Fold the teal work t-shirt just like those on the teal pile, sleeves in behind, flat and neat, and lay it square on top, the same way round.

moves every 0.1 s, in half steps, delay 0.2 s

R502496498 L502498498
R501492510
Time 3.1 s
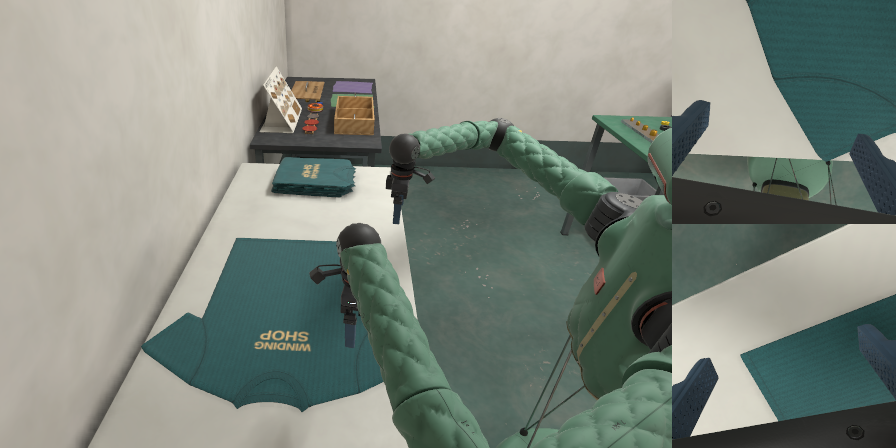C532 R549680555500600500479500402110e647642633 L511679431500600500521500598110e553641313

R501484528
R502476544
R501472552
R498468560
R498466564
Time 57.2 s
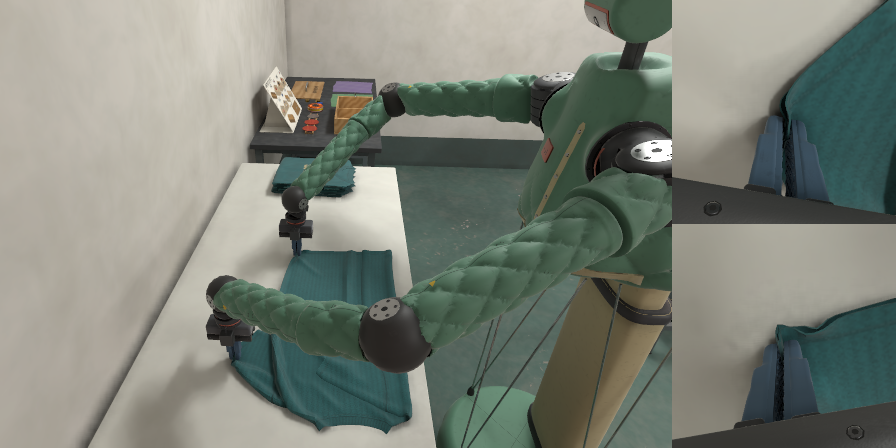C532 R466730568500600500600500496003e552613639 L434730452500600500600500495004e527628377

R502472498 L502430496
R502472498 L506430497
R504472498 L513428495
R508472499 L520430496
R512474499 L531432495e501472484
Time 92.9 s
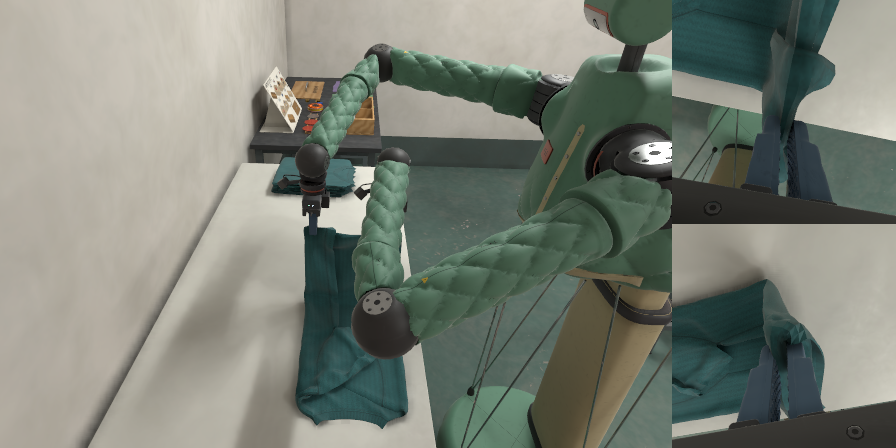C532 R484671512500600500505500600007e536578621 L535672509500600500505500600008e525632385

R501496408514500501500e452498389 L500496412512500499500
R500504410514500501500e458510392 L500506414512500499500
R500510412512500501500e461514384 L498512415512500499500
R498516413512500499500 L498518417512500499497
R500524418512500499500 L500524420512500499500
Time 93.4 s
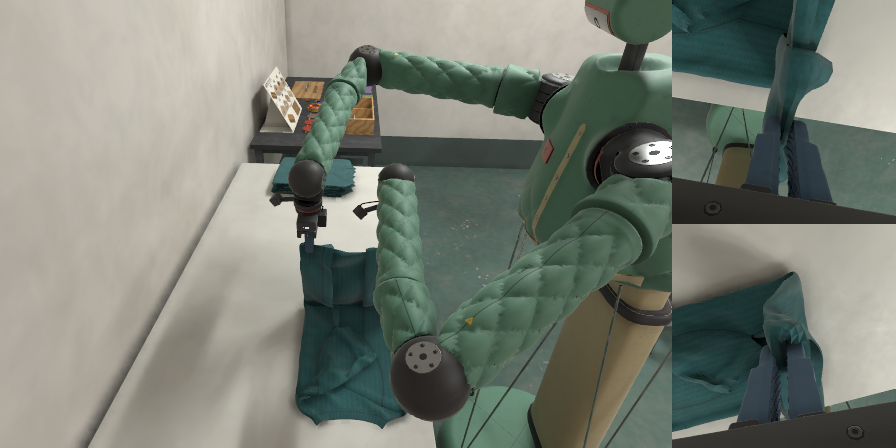C532 R483670488501599511504489599007e524575595 L535671486501599511505489599008e540630356

R499528424512500501500 L499528426512500501500
R501534424512500501500e482530388 L499532428512500501500
R501538428512500501500e487532386 L500538432512500499500
R500540432512500501500e492540393 L500540436512500499500
R500544436510500501500e496546395 L500544440512500499500
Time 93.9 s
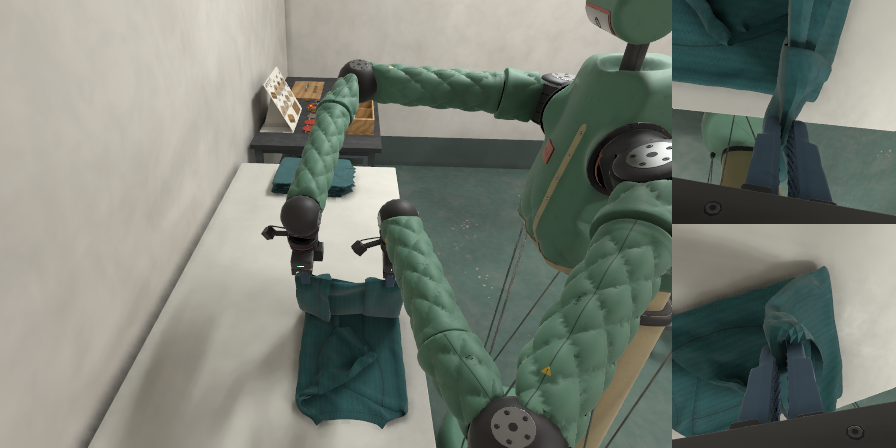C532 R482677465501597523504477597007e517580566 L533678464501597522505478597007e563628330

R499548442510500499500e502550398 L499548444510500501500e567486452
R499548448510500499500e505550402 L499548448510500501500
R501550450510500501500 L499548450510500499500
R503554452512500501500 L500552454510500499500
R502554454510500501500 L502552458512500501500
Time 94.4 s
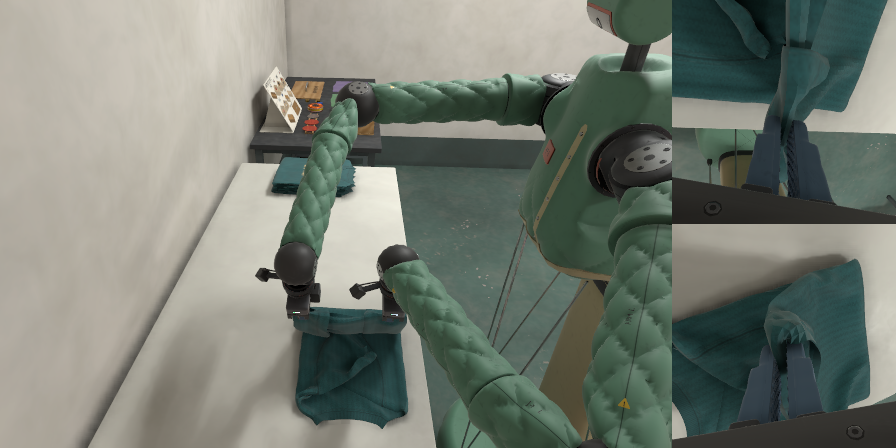C532 R481690448502594533504467594007e516588542 L532690447501595533505467594007e582624315

R500550458510500501500 L500552462510500501500
R501550466510500501500e524552416 L501550466510500501500
R503552466508498501500e526556414 L501550468510500499500
R501548470508498501500 L501548472508500499500
R502548474508500501500e533572429 L500546476508500501500
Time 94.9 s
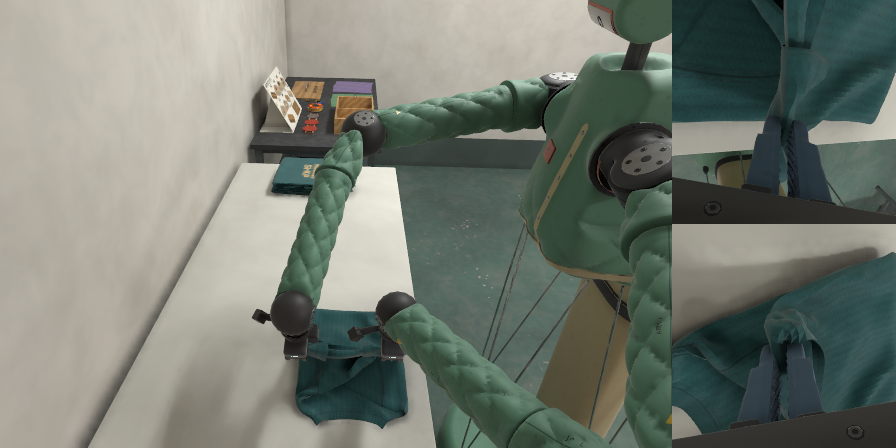C532 R481705435503591542505458591007e520601521 L532705435502591542505458591007e594623309

R502546480508500501500e534580437 L502546478508500501500
R501544486508500501500e536572439 L501544484506500501500
R503540488506500501497 L501540488506500501500
R503524494 L503524494
hold
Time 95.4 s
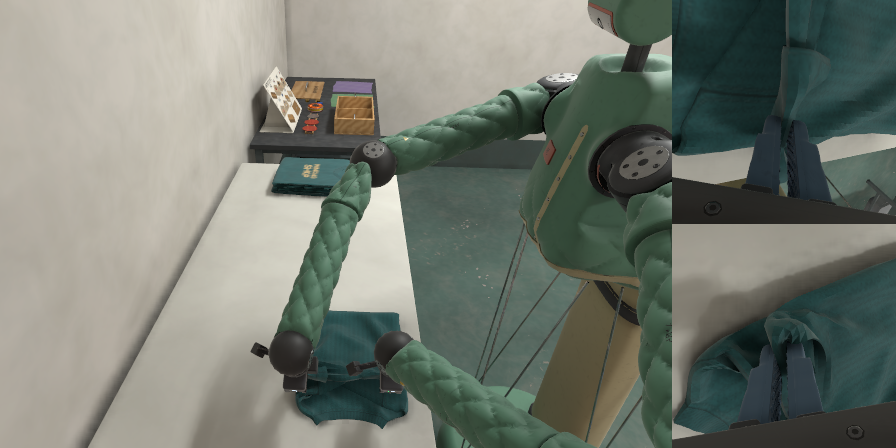C532 R480718428503587549504451587007e526615507 L532718429502587548505452587007e600625307

hold
hold
hold
hold
hold
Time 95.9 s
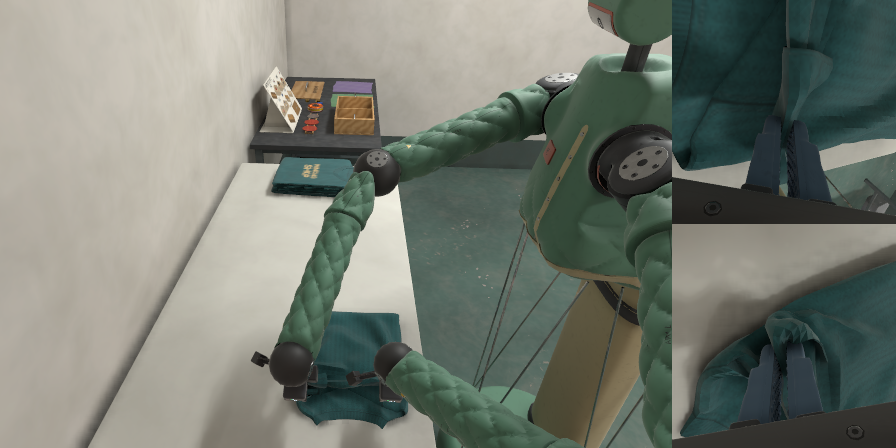C532 R480722427503587550504450587007e528618505 L532722428502587550505450586007e600625307

hold
R502496504
R501498506 L502496504
hold
hold
R504496502 L504496502
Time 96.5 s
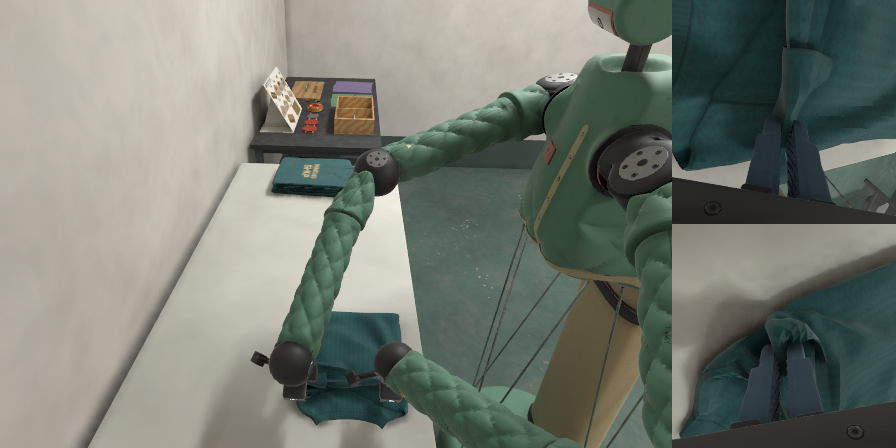C532 R480722428503587550504450587007e527618505 L531722428502587550505450586007e600625307

hold
hold
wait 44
R502502498490500501500 L502506500488500499500
R502508496480500502500 L502512498480500500500
R500506500484500500500 L502508500484500500500
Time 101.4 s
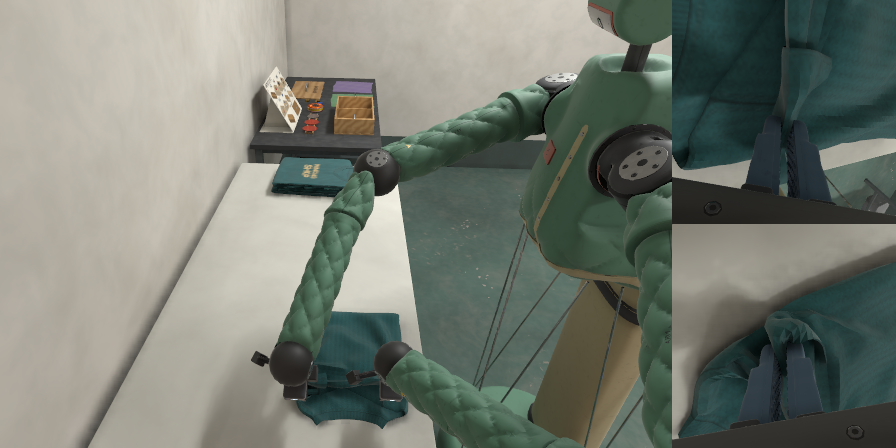C532 R480722428503587549504451587007e527618505 L532722428502587549505451587007e600625307

L502500502
hold
hold
hold
hold
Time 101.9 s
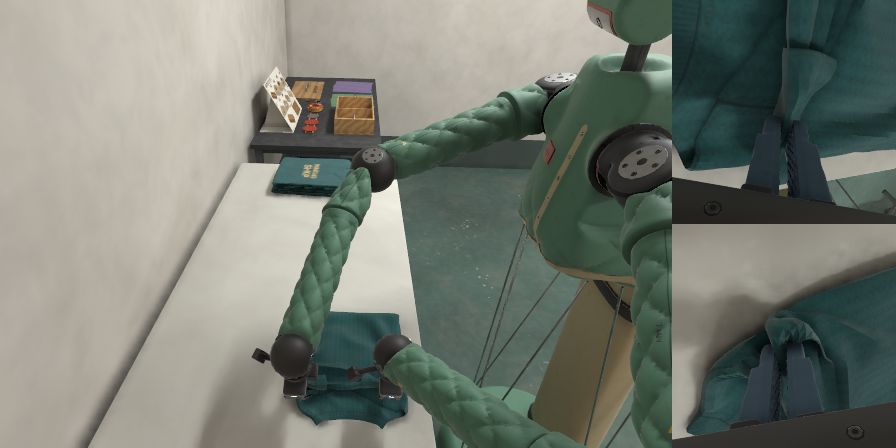C532 R480724427502591541504459591007e526619510 L532723427502591541505459591007e598627309

hold
R502496502486500501540 L502496504486500501540
R504496502472500501540 L502496502472500501540
R501496506466500503540 L502496504466500503540
R502496504470500501540e489508551 L502496502468500501540e460512524
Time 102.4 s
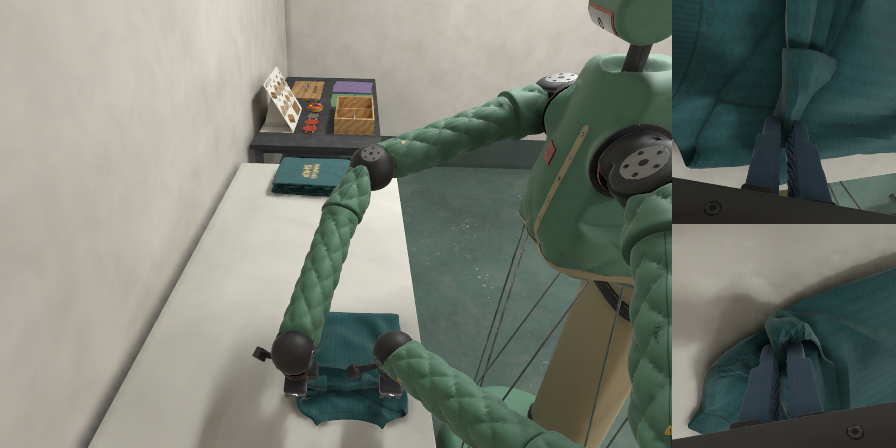C532 R480724427502593538504462592007e525618513 L532723427502593538505462592007e596628309

R502496502480500500525 L502496500480500502525
hold
L504498498
R504496498
hold
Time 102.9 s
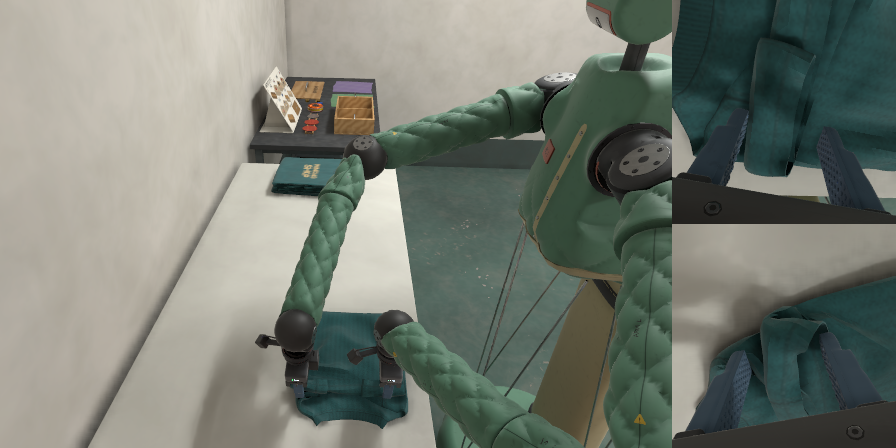C532 R480724427501598517504483598055e522618526 L532723427500598517505483598055e590630313

R502496504
hold
hold
hold
hold
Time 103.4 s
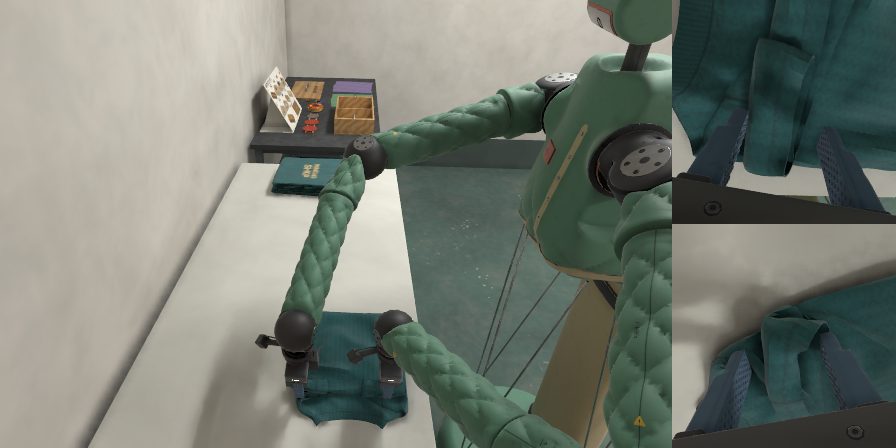C532 R480723427501598517505482598055e522618527 L531723427500598518505482598055e589630313

hold
hold
hold
hold
hold
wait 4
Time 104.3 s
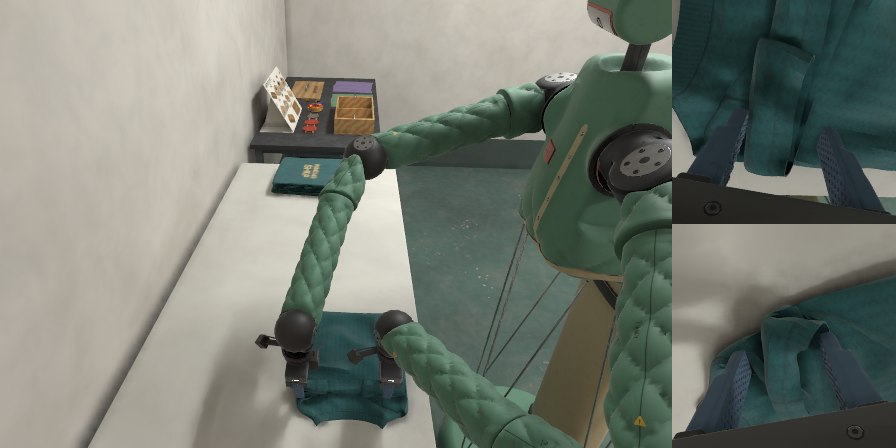C532 R480723427501598518505482598055e522618527 L532723427500598518505482598055e590630313

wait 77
R509498507484500500500 L501500506484500500500
R515500511470500501500 L499502508470500501500
R510502517464502503500 L499502514464500501500
R507502511464500503500 L501502510464500501500
R503502506464500501500e506534563 L501502506464500503500
R504500500466500501500 L502500500466500503500
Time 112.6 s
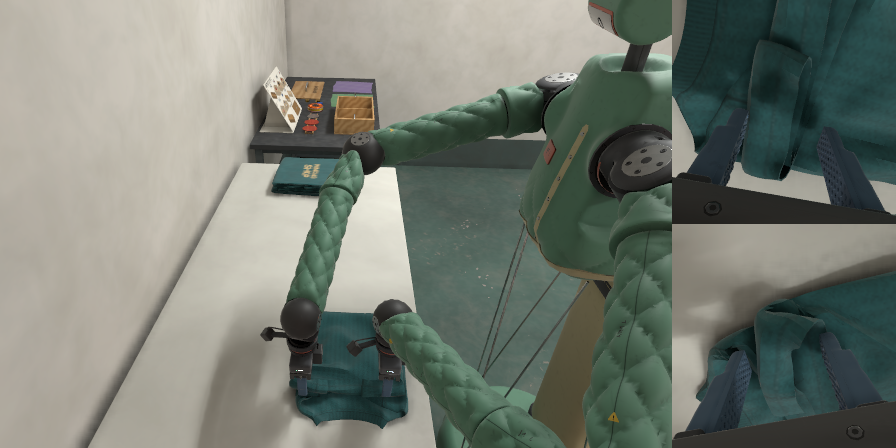C532 R482724428500600504505496600055e520620540 L531724428500600504505496600055e582634319

R503498492474500502500 L503498494474500502500
R501496488482500500500 L501496486482498500500
R502494482488500501500 L502496480488498501500
R502496480490500501500 L502496480490500501500
R502494478492500501500 L502494480492500499500
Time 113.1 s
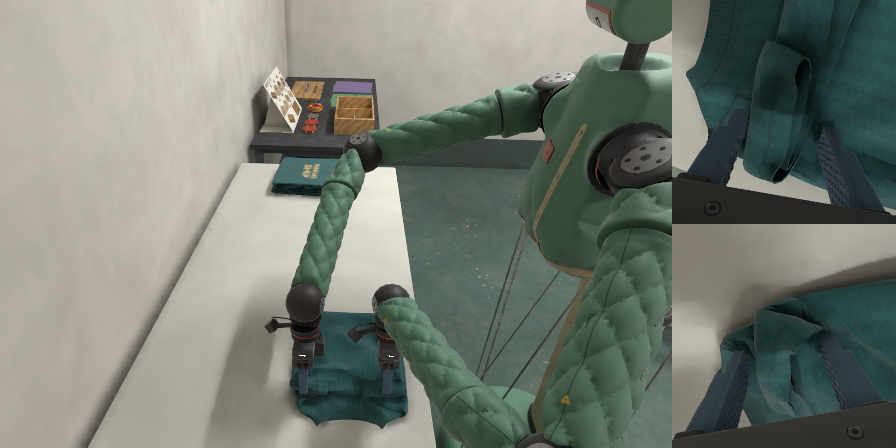C532 R482725428499597476504524597055e522626553 L531725428499597476505524597055e573639327

R500492482 L500492482496500500500
R502488482498500500500 L500490480e501482490
R502488480 L502488480e505484488
R502488480 L502488482e507488489
R502488480 L502490482
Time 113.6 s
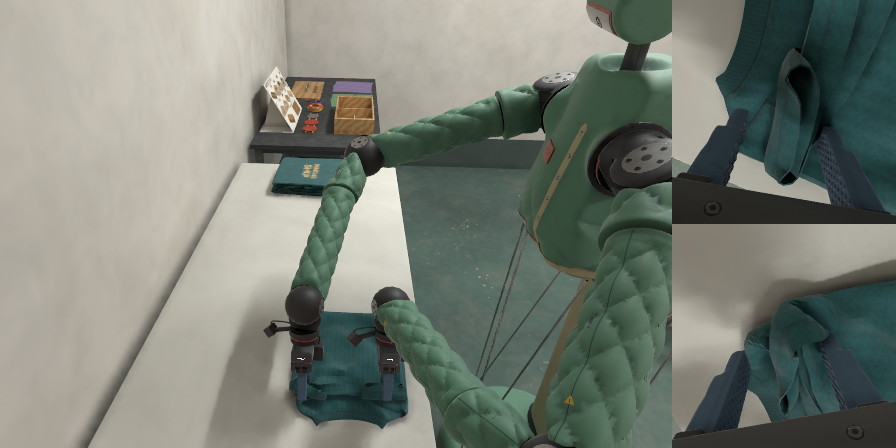C532 R482724422499595470505530595055e522628552 L531724422499595470504530595055e574637325

R502488482 L500490480
R500490482502500500500e502500460 L500492480502500500500
R500494480504500500500 L502494480504500500500
R502498478506500501500 L502498480504500500500
R504504482506500501500 L502502482504500500500
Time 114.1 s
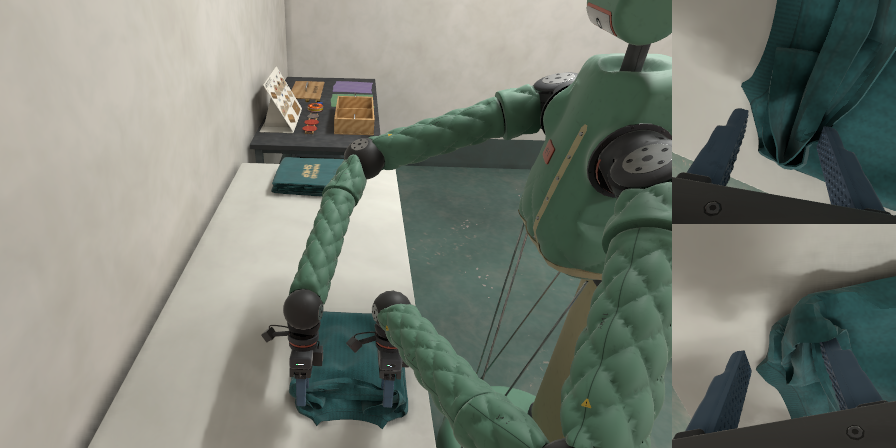C532 R482722417499595470505530595055e522628546 L531722417499595470504530595055e577633321

R502502480506500501500 L502504480506500501500
R502504482506500501500 L502506480506500501500
R502506480506500501500 L502506480506500499500
R502506480506500501500 L502504480506500499500
R502502480506500501500 L500504480506500501500
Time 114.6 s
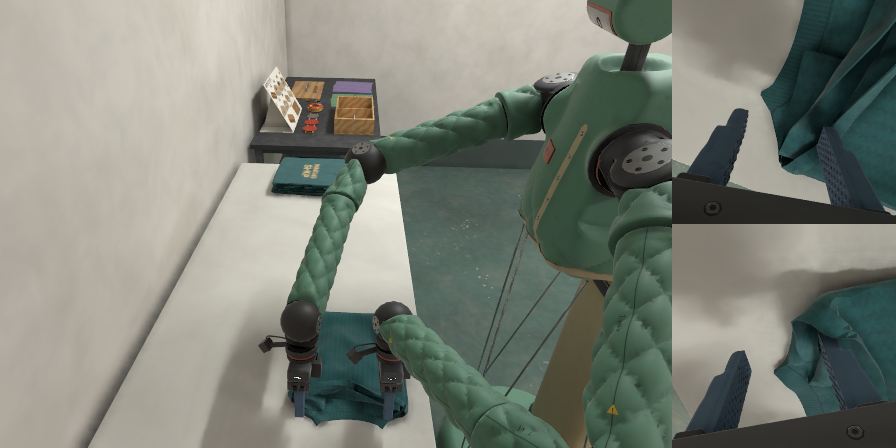C532 R481723410499597476504524597055e523627537 L530723410498597475504525597055e583630317

R502498480506500501500 L500502482506500501500
R500496482506500501500 L502498482506500501500
R502492482506500501500 L502492482506500501500
R501486486506500501500 L501486484506500501500
R501478490506500501500e506492458 L501478488506500499500
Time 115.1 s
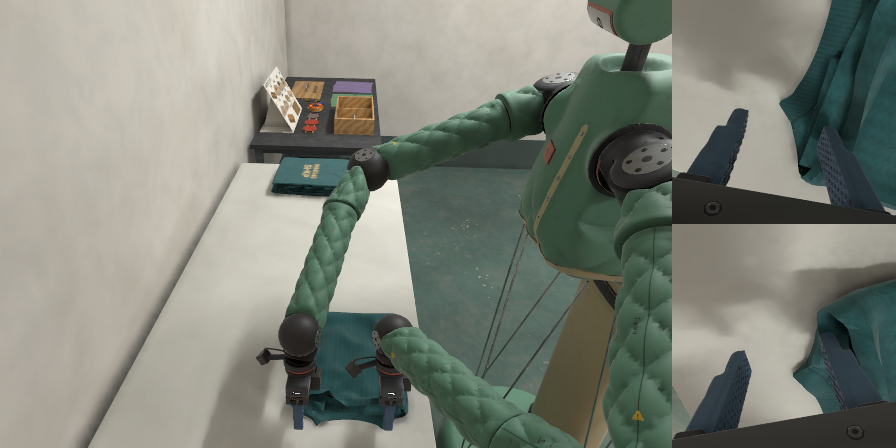C532 R481724404499598481504519598055e524628527 L530724405499598481504519598055e589627313

R500472496506500499500e504486462 L500472496506500499500
R502464500508500499500 L502464500508500501500
R504458500508500501500 L502458502508500501500
R504468500 L504470502
R504486502 L502486502502500500500
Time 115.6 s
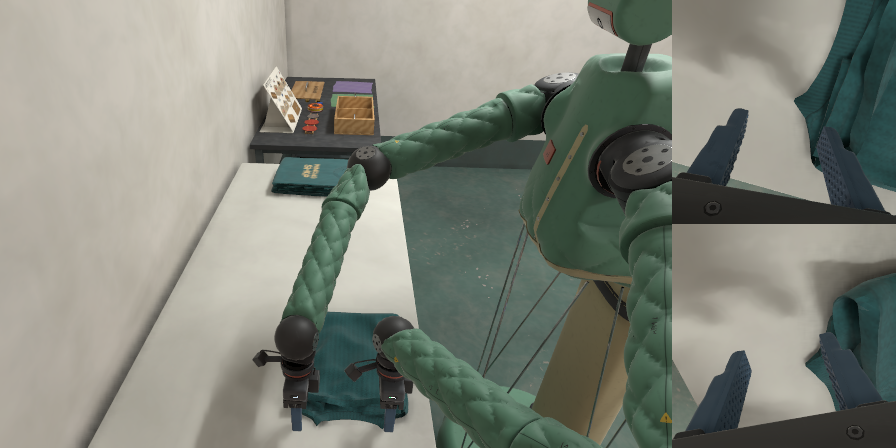C532 R481720402500599486505514599055e524623522 L530720402500599486505514599055e593622309

R502496504
hold
hold
hold
R505486529500500500505 L506488527500500500505
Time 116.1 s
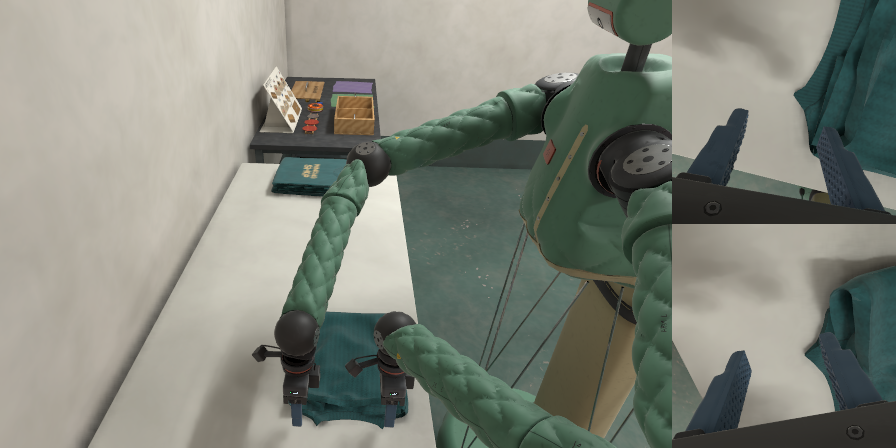C532 R481716402499599489504511599055e523620522 L530715402499599490505510599055e595620308

R505478557 L507480553498500500500
R503476575498500500500e486490561 L508476569e451522530
R505476579e488488565 L507474575e447520533
R506478583498500500500e489490569 L507476577498500500500
R508480585498500500500e493494574 L509480579498500500500
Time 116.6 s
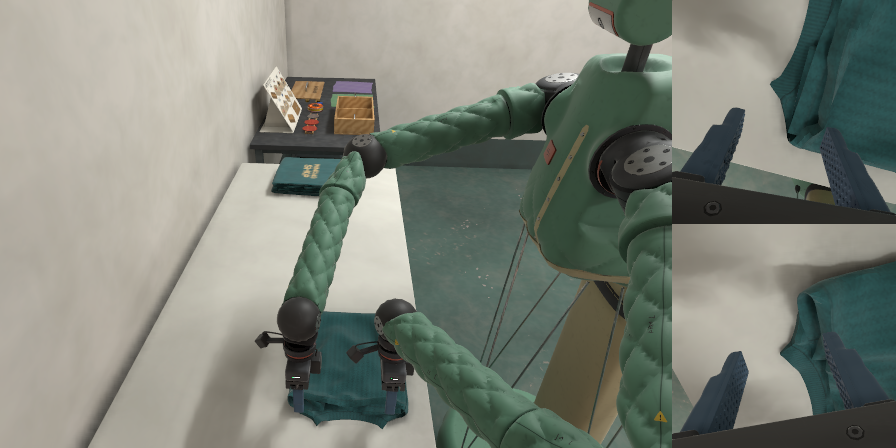C532 R482713411499599489504511599060e521618532 L531713411499599489505511599060e589623311

R506482587e497492578 L510482583498500500500
R508484589498500500500e499496576 L510484585
R507490595e502500581 L509488591498500500500
R507492597498500500500e506500583 L509492591
R507496599e509500579 L509496593498500502500
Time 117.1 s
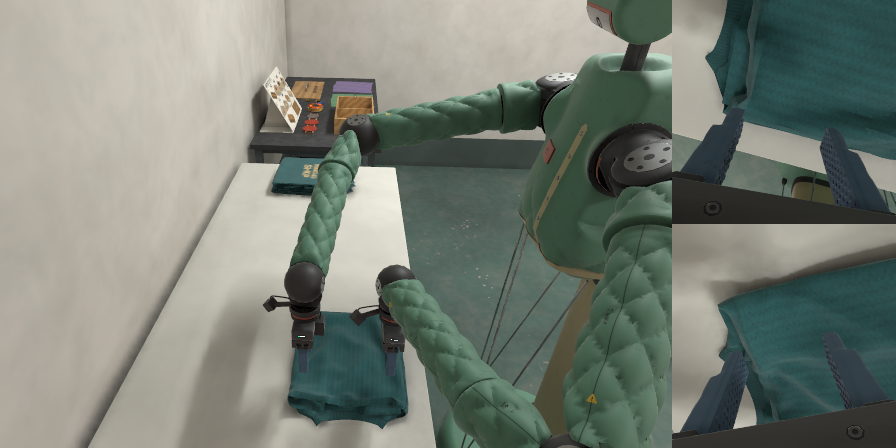C532 R483708434499599487505513599060e518613556 L533708432500599488505512599060e574631323

R507500595498500500500e513504578 L509500591496500502500
R508502591e515506574 L510504589
R508506591498500498500e517506572 L512508589
R508510589498500498500e520506570 L510510585498500500500
R508512589498500500500e523508573 L510512585
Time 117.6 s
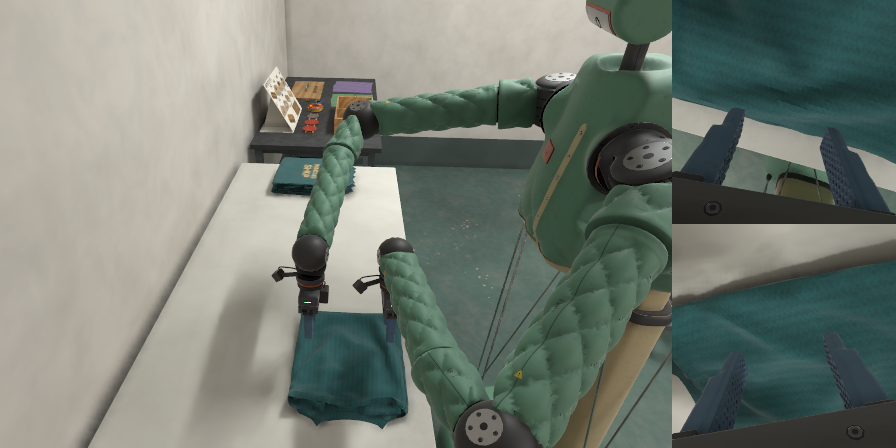C532 R484708459499599485505515599060e522611581 L535708456499599485504515599060e558642342

R508514585e524512565 L510514581498500500500
R507516577498500500500e523510556 L509516575
R505518571 L507518571
R504516565 L508516563498500500500
R504510539 L506508539
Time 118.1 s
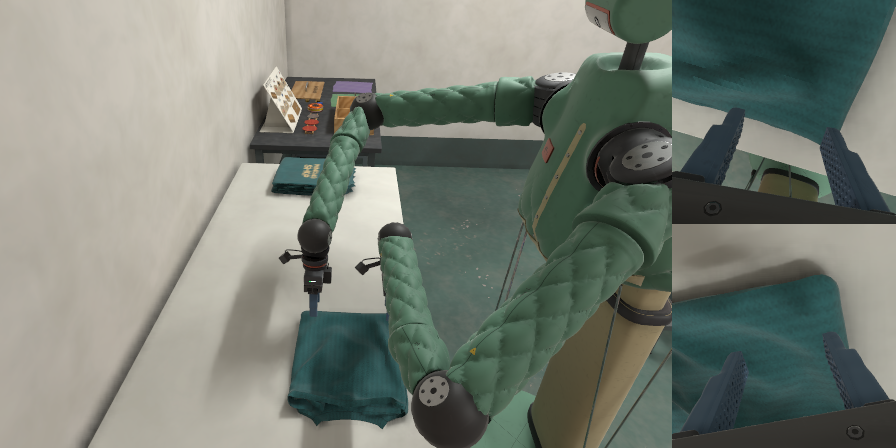C532 R486712479499599484505516599060e528611600 L537711476499599483504517599060e547652362

R505502513 L503502512
R502498500500500500500
R502496498
hold
hold
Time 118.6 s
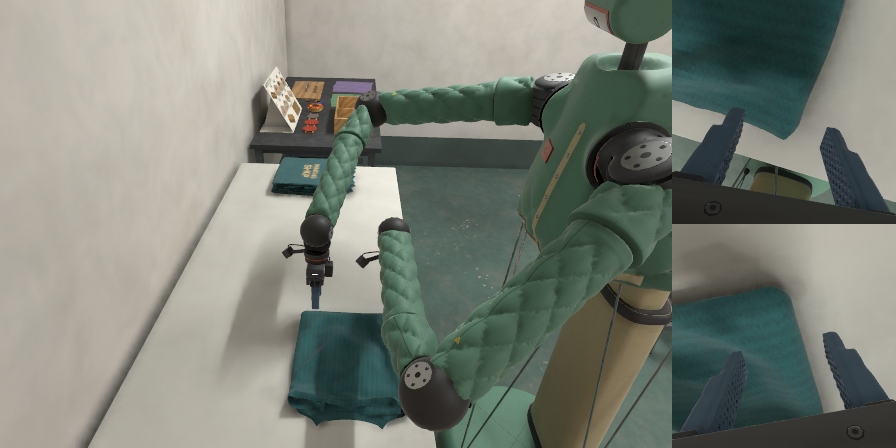C532 R487715490499599483505517598060e531612608 L538715487500598482504518598060e544656371

hold
R500496498 L502498500
hold
L502498498
hold
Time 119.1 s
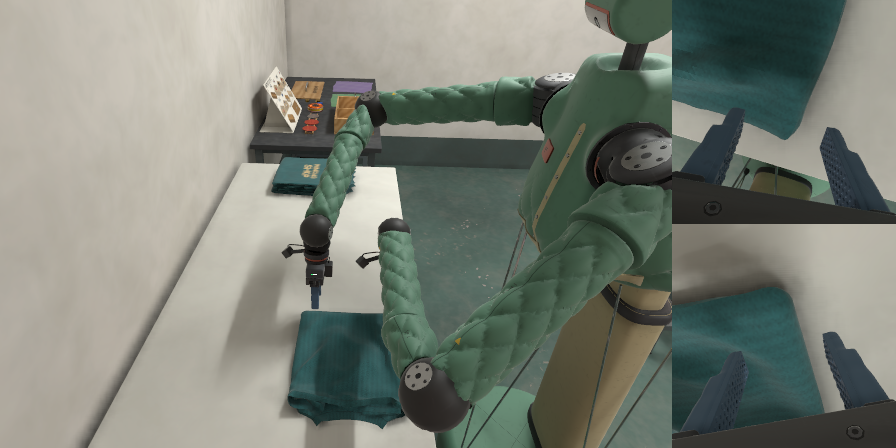C532 R486715490499599483505517598060e531612607 L538715486500598482504518598060e544656371

hold
R501498506492500501480 L503498508494500501480e482490522
R501500510484500500500 L503500514486500501500e464480543
R501504512480500500500 L500502518480502502500e450470558
R501506510478500502500 L502506516478502502500e448462561
